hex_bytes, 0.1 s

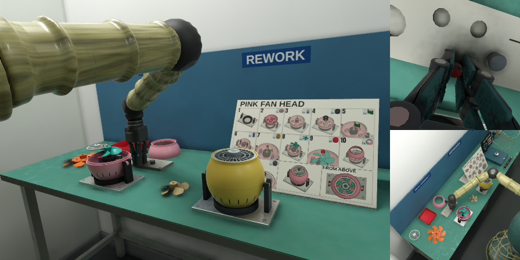R -255 335 1010, 0 100 0, 87 0 -50, 13. Base. Camera 366, -1 21 98, 100 7 0

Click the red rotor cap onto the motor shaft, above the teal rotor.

803801782800800800FFF800800800
